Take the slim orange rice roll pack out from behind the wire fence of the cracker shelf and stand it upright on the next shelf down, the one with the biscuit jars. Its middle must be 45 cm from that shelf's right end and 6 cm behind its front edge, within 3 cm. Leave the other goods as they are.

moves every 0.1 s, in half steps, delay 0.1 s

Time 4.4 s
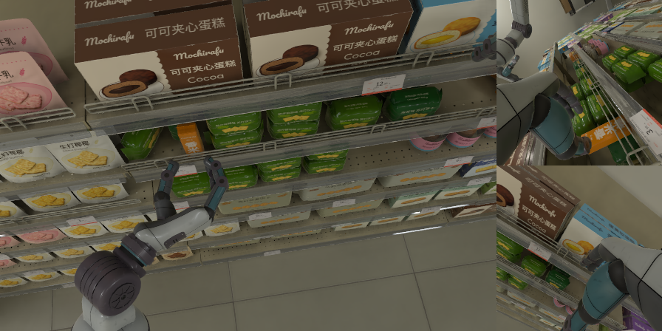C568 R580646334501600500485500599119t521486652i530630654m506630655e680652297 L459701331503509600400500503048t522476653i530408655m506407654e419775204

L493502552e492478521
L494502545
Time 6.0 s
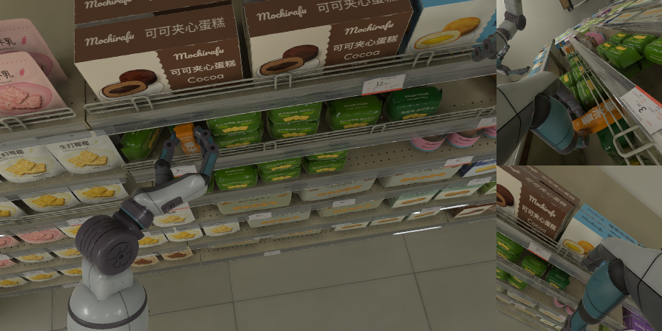C568 R580646334501600500485500599119t521486652i530630654m506630655e680652297 L457702345503509600400500503024t522465653i530420655m506421655e418769213

Lt500499499i500503499
Lt500497499i500504499m500502499
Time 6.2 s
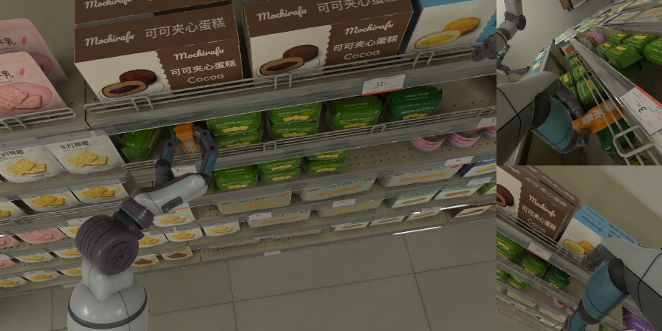C568 R580646334501600500485500599119t521486652i530630654m506630655e680652297 L457702346503509600400500503022t521464653i530421655m506421655e418769213

L500498500m500502499
L500484500
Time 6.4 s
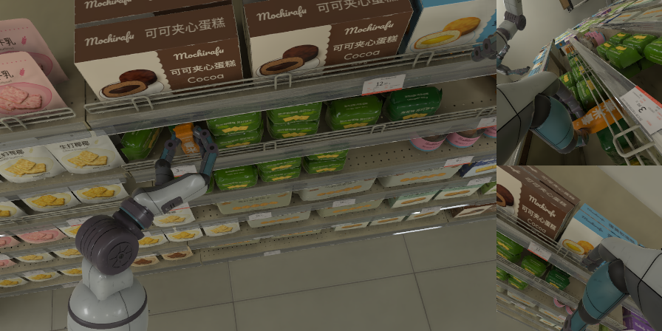C568 R580646334501600500485500599119t521486652i530630654m506630655e680652297 L457702346503509600400500503021t522463653i530423654m506422655e418769213

L497466499
L497450499t500498500
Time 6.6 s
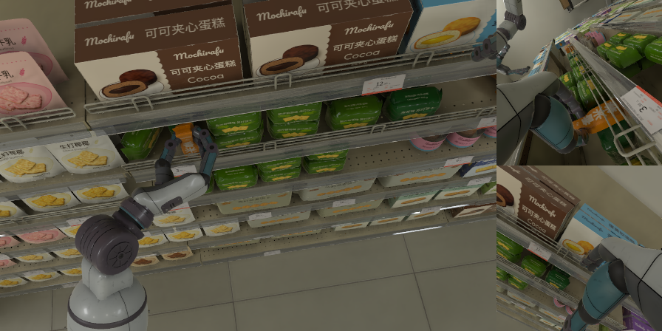C568 R580646334501600500485500599119t521486652i530630654m506630655e680652297 L457701346503509600400500503019t522463653i530424654m506423654e418768213

L497442499e485454516
L497448499e488460512
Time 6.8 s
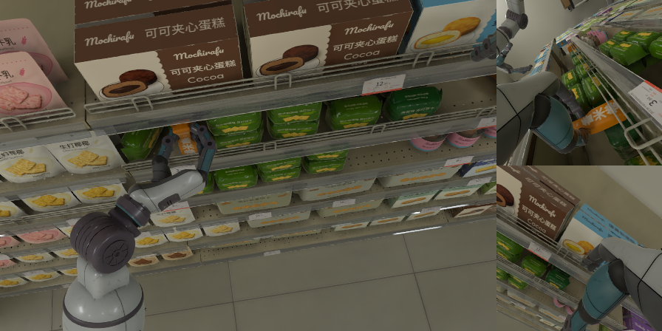C568 R580646334501600500485500599119t521486652i530630654m506630655e680652297 L456696346503509600400500503019t522463653i530424654m506423654e417765215

L497460499m500501500e492470510
L499480498
